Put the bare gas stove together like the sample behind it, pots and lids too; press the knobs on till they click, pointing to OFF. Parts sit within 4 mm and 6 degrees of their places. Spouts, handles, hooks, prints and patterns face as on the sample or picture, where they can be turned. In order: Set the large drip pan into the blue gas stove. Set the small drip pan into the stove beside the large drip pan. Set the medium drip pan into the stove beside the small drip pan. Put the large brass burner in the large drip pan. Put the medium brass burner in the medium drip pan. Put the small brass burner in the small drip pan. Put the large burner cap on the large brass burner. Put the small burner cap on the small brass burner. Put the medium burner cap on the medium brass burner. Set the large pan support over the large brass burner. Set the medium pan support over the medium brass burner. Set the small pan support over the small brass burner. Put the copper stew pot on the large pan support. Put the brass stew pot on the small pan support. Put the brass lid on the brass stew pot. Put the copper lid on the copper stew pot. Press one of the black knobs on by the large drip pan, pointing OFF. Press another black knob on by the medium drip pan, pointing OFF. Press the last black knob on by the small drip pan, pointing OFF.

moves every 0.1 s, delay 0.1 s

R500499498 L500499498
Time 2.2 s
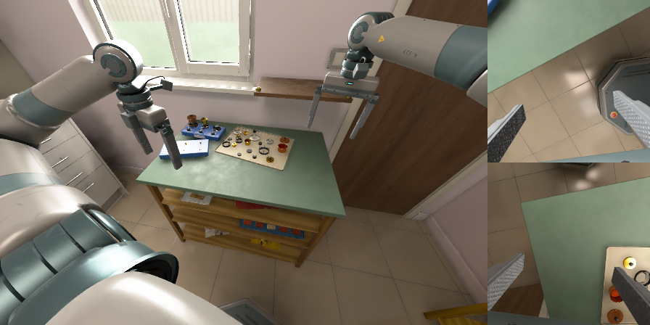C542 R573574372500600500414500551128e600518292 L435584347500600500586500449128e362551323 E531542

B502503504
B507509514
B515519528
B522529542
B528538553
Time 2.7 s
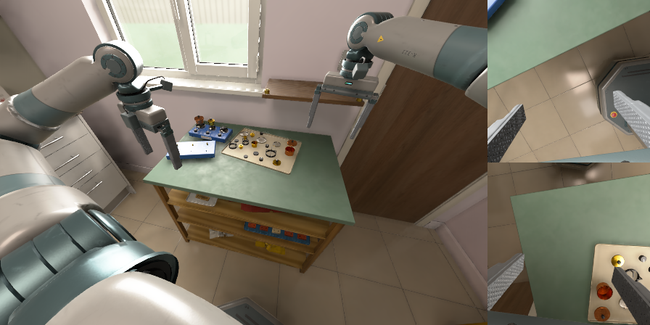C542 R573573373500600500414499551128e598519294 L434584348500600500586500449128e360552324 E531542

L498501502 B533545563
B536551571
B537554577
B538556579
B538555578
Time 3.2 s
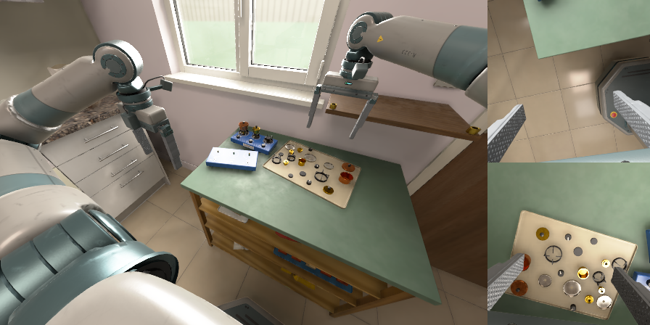C542 R573574372500600500414500551128e599518292 L434584347500600500586500449128e361552323 E531542

B536552573
B533547567
B529540559
B524532548
B517523534
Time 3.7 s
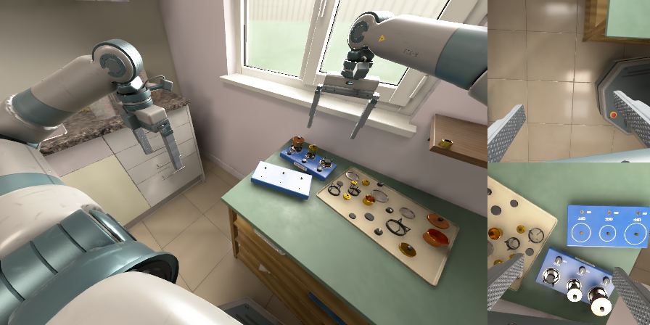C542 R573574372500600499414501551128e601518291 L435584347500600500586500449128e362551322 E531542

B511514520
hold
hold
hold
hold
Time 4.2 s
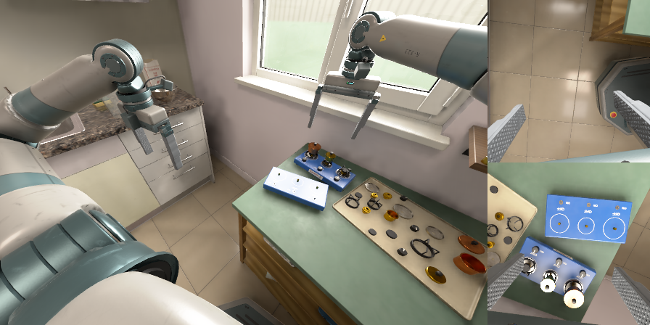C542 R573573372500600500414500551128e600518292 L435584347500600500586500449128e361551323 E531542

hold
hold
hold
hold
E499500
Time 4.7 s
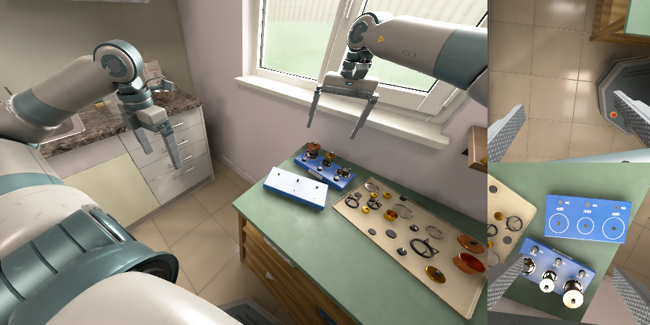C542 R573574372500600500414500551128e600518292 L435584347500600500586500449128e362551323 E531542

R500499498 E486500
E459501
E424503
E395504
E380504
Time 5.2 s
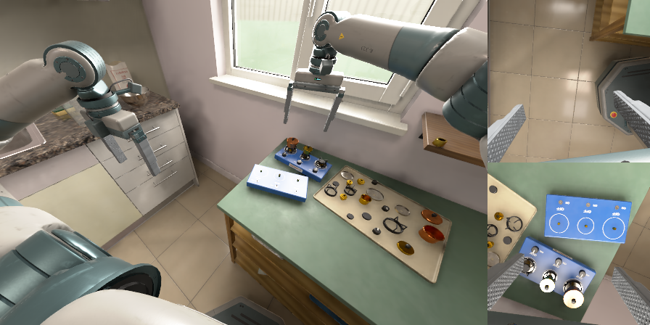C542 R536573386500600500404500529128e581518315 L408584328500600500596500471128e343551287 E517542

E384504
E407503
E442502
hold
R501499499
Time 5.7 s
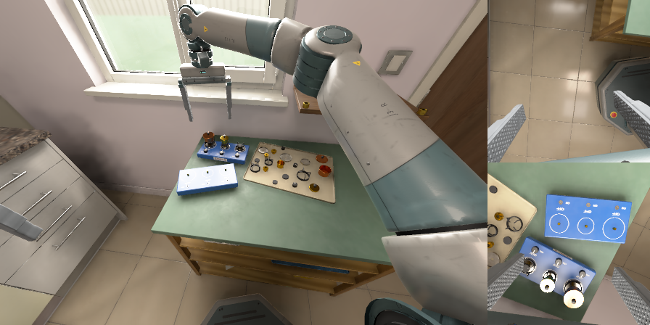C543 R463573386500600500401500484128e535518342 L374584278500600500599500516128e333551213 E491543

L501499499
hold
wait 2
R502499498499503500500
R503499497498507500500
R503500496496514500500
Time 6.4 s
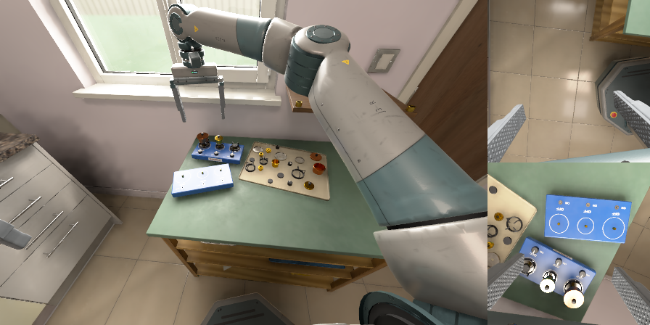C543 R462573386500600499401500485128e534518342 L373584278500600500599500517128e333551212 E490543

R504500496495519500500
R504501496494522500500
R504500495493523500500
R504501495493524501500
R504500494492524501500
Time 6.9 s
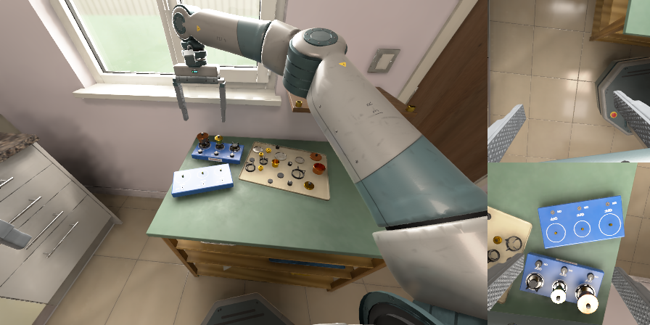C543 R463574385499600491401500513128e534519343 L373584278500600500599500517128e334551212 E490543

R504500495493524502500
R504500495493524502500
R503500495493525503500
R503500495493525503500
R502500495493524504500
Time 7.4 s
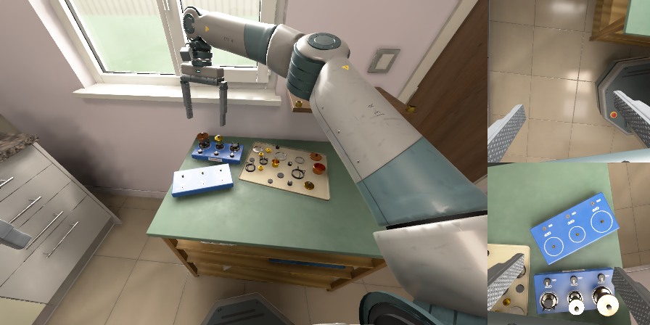C543 R464574383492598483411500545128e537521344 L373584278500600500599500517128e333551212 E490543

R503500496494524504500
R502500497494524505500
R502500497495524505500
R502500497495525505500
R502500497495524506500
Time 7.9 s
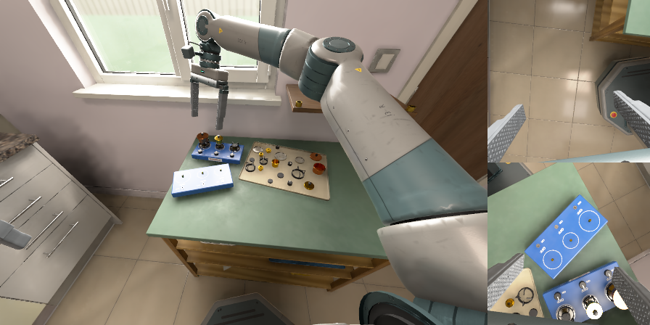C543 R464574382480596480430500571128e546522346 L373584278500600500599500517128e333551212 E490543

R502500497495524506500e528501502
R502499497495524507500
R502499497496524507500
R502499498496525507500
R502500499497524507500
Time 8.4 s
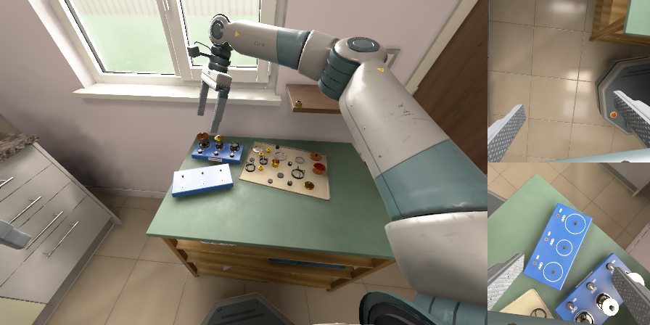C543 R465575382466593484456500590128e559522347 L373584278500600500599500517128e333551212 E490543

R502499499497523507500
R502499499498520506500
R502499499499516505500
R502499499
R502499499500505502500
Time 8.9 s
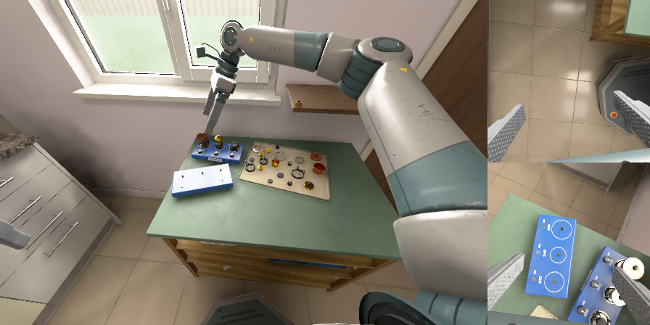C543 R465575382456589492482500598128e569522346 L373584278500600500599500517128e333551212 E490543

hold
R501499499
hold
hold
hold
hold
R502498498
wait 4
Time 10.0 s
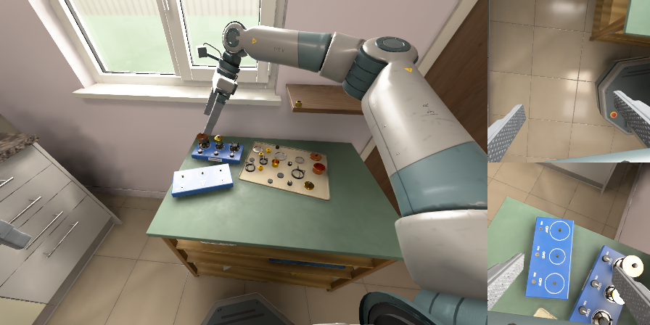C543 R465575382455589492483500598128e570522346 L373584278500600500599500517128e333551212 E490543

R504496501500503500460
R508494502500507501460
R515496506500514502460
R521502508500520503483
R525508511500524504500
R527511511500526504500
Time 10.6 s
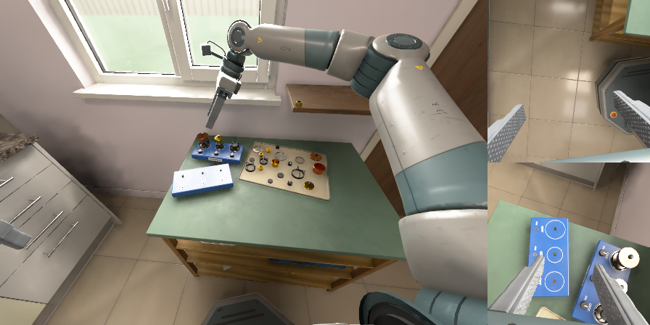C543 R469574384453588499497500600071e578521344 L373584278500600500599500517128e333551212 E490543

R528513512500526504500e533494490
R528514511501526504500
R528515512501526504500
R529516512501526504500
R529515512501527504500
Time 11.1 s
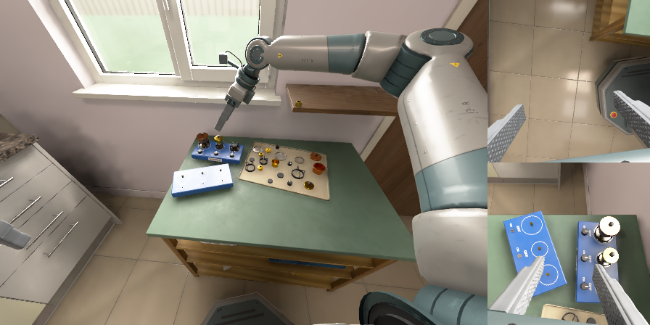C543 R479580389451586517532500595071e590518340 L373584278500600500599500517128e333551212 E490543

R530516512502527503500
R530515512502527503500
R530516511502526503500
R530515512503526503500
R531516511503527503500
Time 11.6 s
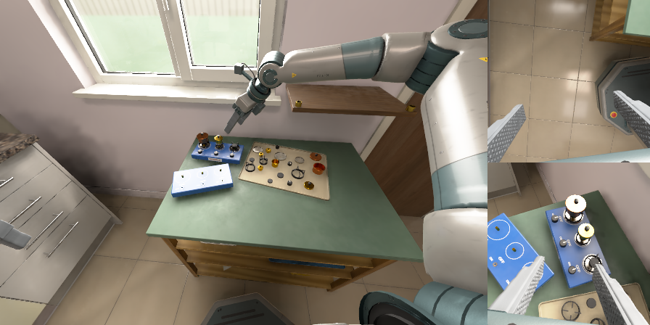C543 R490586394457583535563500577071e597515336 L373584278500600500599500517128e333551212 E490543

R531515511503527503500
R532515511503527503500e504499498
R532515512503527502500
R532515512503527502500
R532516511504527502500
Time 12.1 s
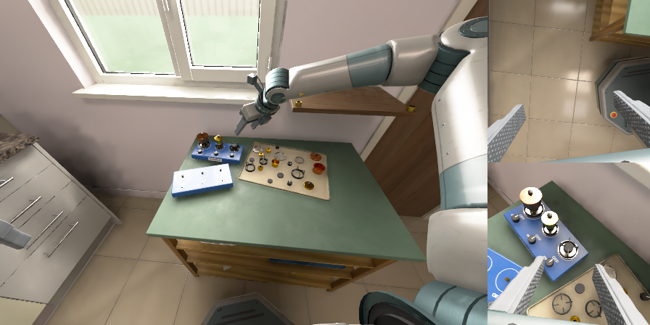C543 R502593399470580552586500550071e599515335 L373584278500600500599500517128e333551212 E490543

R532516511504527501500
R533516510504527501500
R533515510504527501500e491509507
R533515510504527501500e490508507
R534515509504527500500
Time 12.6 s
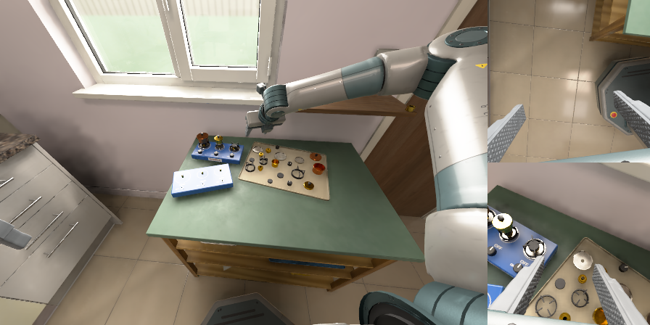C543 R514599403489577563599500516071e598519337 L373584278500600500599500517128e333551212 E490543

R534516509504527500500
R534516508504527499500
R534516508504527499500
R534515508504527499500e483512510
R534515507504527499500e481512510
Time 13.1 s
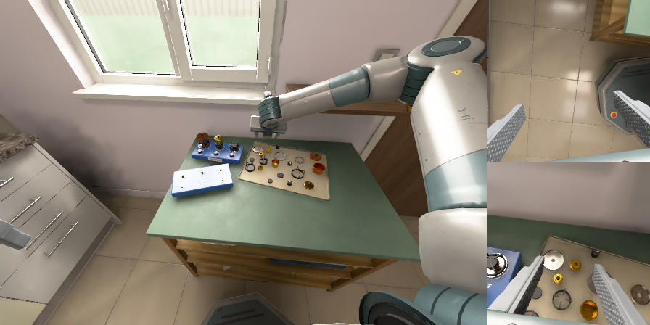C543 R527606407513574566598500481071e593523341 L373584278500600500599500517128e333551212 E490543

R533515507504527498500e480512510
R533516506504527498500e481514510
R533516506504527498500e481516510
R533517506504526498500e480518510
R533519505503525497500
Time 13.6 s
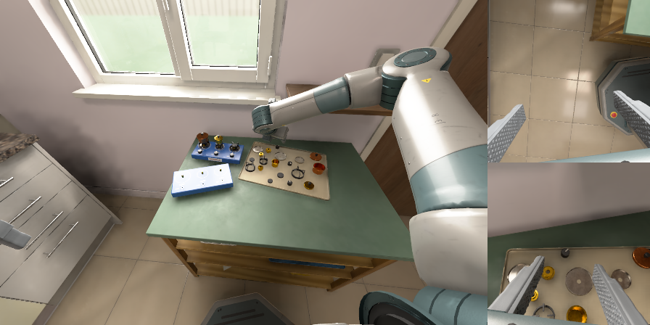C543 R540612410538570561585500447071e586528344 L373584278500600500599500517128e333551212 E490543

R527519504502521498500
R521518502502517498500
R513513501
hold
hold
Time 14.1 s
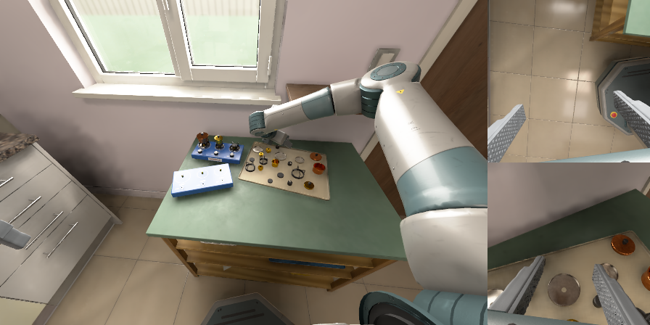C543 R548619412553567551569500428071e582534346 L373583278500600500599500517128e333551211 E490543

R502500499
hold
hold
R500510500
R500523500
R500540500
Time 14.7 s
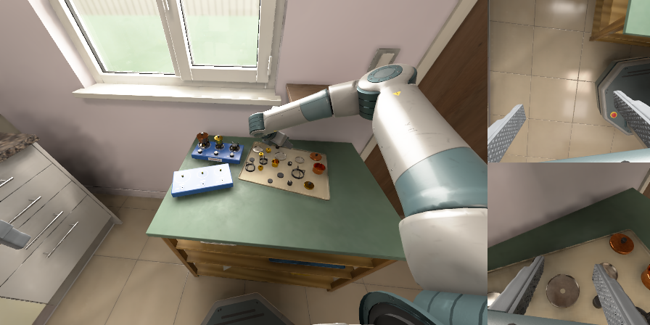C543 R548620412554567551569500428071e581536347 L373583278500600500599500517128e333551212 E490543

R500550500e488531506
R500548500
R500539499
R501523499
R501512499
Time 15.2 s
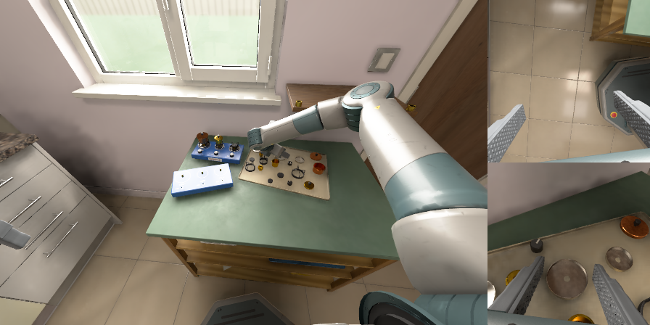C543 R548637412554567551569500428071e578546349 L373583278500600500599500517128e333551211 E490543

hold
hold
hold
R501502499500500500460
R501502499500500500460
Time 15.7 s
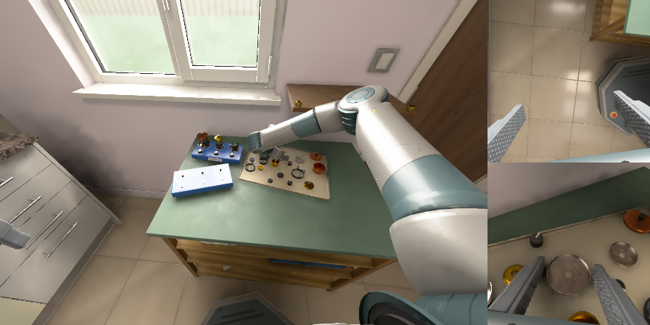C543 R548638412554567551569500428061e577547349 L373583278500600500599500517128e333551212 E490543

R501502499500500501460
R501502499499500501490
R501500499499500501490
R501491499500500501490
R501479499
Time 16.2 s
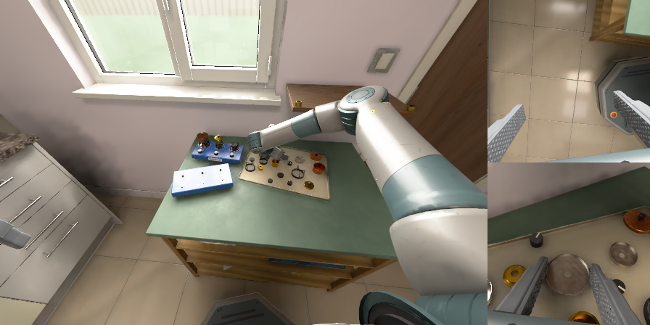C543 R548638412554567551569500428061e578547349 L373583278500600500599500517128e333551212 E490543

R501459499500500500500
R501443498e508465495
R496433497500499500500e505458494
R490431495500497500500
R474440490500492500500
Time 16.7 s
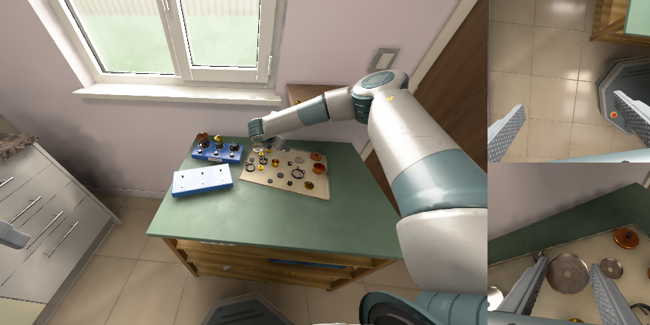C543 R547619412553567552570500429061e581534347 L373584278500600500599500517128e333551212 E490543

R459452485500487500500
R444469480500482500500e481479499
R435483477500479500500e474484501
R430492476500477500500e471489502
R429496475500477500500e469493503
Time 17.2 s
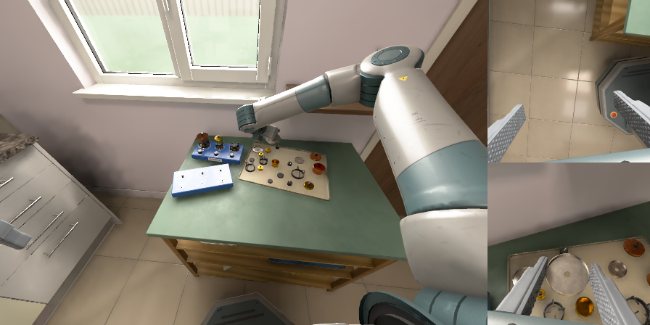C543 R527607405540567562584500446061e575525346 L373584278500600500599500517128e333551212 E490543

R429498474500476500500e468496503
R429499473500476500500e467498503
R428499473500476500500e466498502
R428499473500477500500e464497501
R428499473500476501500e464498500
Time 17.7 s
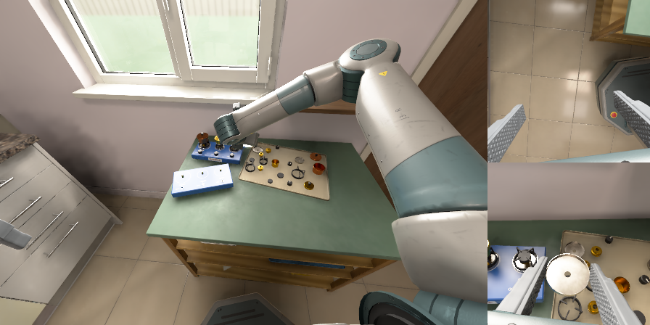C543 R499606395519567572597499475061e562523347 L373584278500600500599500517128e333551212 E490543

R427498473500476501500
R427498472500476501500
R428498471500476500500e465503499
R428499471500476500500e466502498
R428498471500476500500e464500496
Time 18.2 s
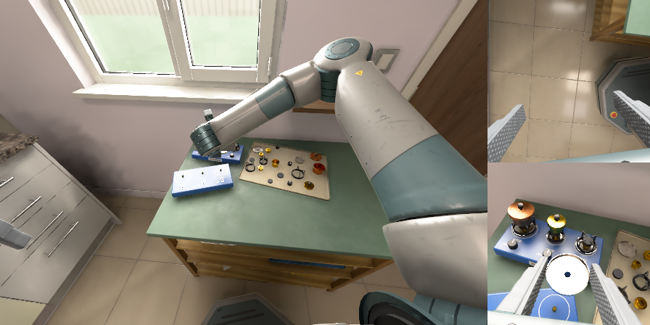C543 R470606385496567574600499506061e549523346 L373584278500600500599500517128e333551212 E490543

R428498471500476501500e466502496
R428499470500476501500e465503495
R429504471500477501500e465509496
R433513472500478501500e466516497
R445529477500482500500e468526499
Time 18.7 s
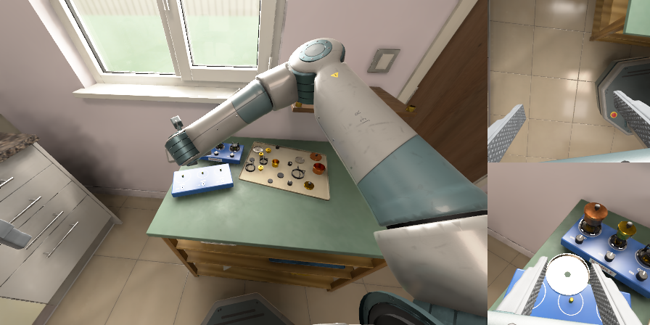C543 R442607374473567569593500536061e535524345 L373584278500600500599500517128e333551212 E490543

R460543482500486500500e473535501
R477547489e482537503
R490542494e488534503
R498528497
hold
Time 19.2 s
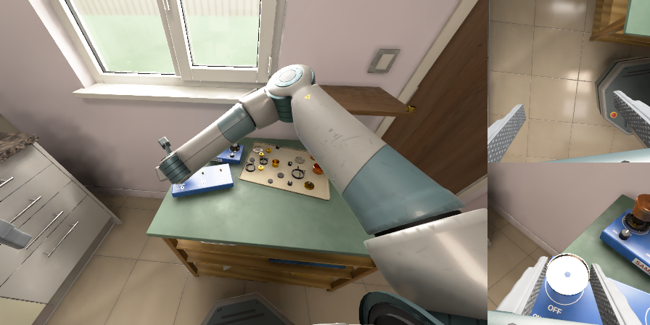C543 R432623369465567565588500547061e527537345 L373584278500600500599500517128e334551212 E490543

hold
hold
hold
R501502500
R501505500
R501508500
